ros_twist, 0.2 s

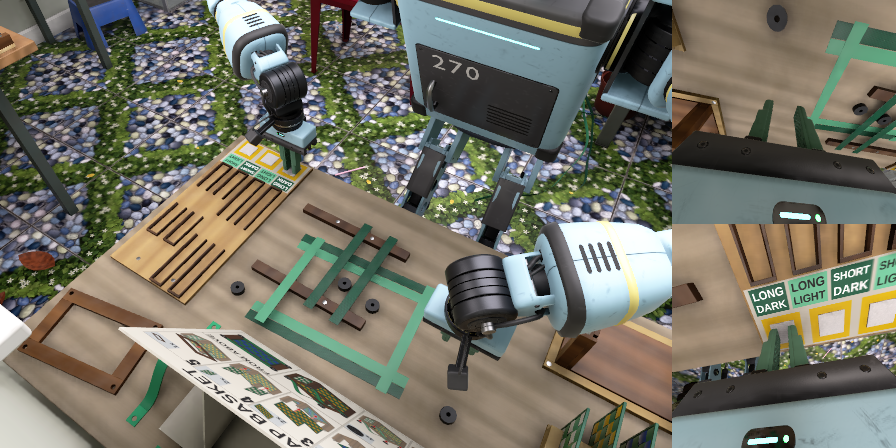R 290 -315 22, 0 0 -100, 0 -100 0, 13. L 510 168 86, -22 0 -97, 0 -100 0, 30. Base. Camera 881 183 758, -53 -34 -78, -54 84 0

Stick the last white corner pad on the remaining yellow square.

right_twist: {linear: {x: 0.010, y: 0.015, z: 0.093}, angular: {x: 0.00, y: 0.00, z: 0.00}}
right_gripper: {position: 0.013}
left_twist: {linear: {x: -0.014, y: -0.106, z: -0.045}, angular: {x: 0.00, y: 0.22, z: 0.09}}
left_gripper: {position: 0.000}
cmd_vel: {linear: {x: 0.000, y: 0.000}, angular: {z: 0.00}}
